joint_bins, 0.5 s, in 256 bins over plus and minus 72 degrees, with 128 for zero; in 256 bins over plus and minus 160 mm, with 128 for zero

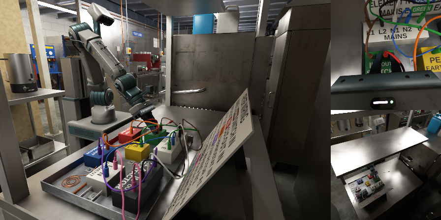R joints 76 25 52 118 -4 12 -30, 551 -231 79, 61 -1 -79, 1 -100 1, 21. Torso joints 437. Base. Camera 865 -839 356, -39 88 -28, 91 41 1

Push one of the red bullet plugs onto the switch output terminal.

143 123 142 129 134 136 124 48 128 128 128 128
